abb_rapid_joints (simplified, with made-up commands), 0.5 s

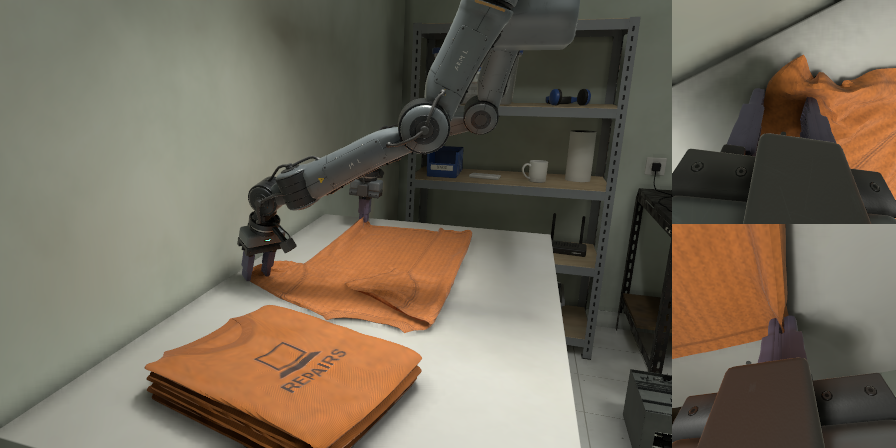R joints 7 15 -8 72 -44 -68 -41, 442 -270 34, 5 0 -100, 100 0 5, 3. L joints 18 0 14 51 -18 -54 -33, 555 246 18, 28 -20 -94, -58 -82 0, 40. Torso joints 640. Base. Camera -10 1310 459, 31 -91 -26, -94 -33 1
T_ROB_R: MoveAbsJ [7.1,14.8,-7.6,71.5,-44.2,-67.7,-41.0], v10, fine, tool0;
T_ROB_R: g_MoveTo 3.3;
T_ROB_L: MoveAbsJ [18.4,-0.5,13.8,50.8,-17.7,-54.0,-33.1], v10, fine, tool0;
T_ROB_L: g_MoveTo 40.0;
Set_torso [640.4];
Set_base [0.0,0.0,0.0];

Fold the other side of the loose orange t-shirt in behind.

T_ROB_R: MoveAbsJ [7.0,14.7,-7.4,71.7,-44.4,-67.9,-41.0], v10, fine, tool0;
T_ROB_R: g_MoveTo 1.5;
T_ROB_L: MoveAbsJ [17.3,-0.9,12.9,51.7,-16.8,-53.7,-32.9], v10, fine, tool0;
T_ROB_L: g_MoveTo 30.0;
Set_base [0.0,0.1,0.0];
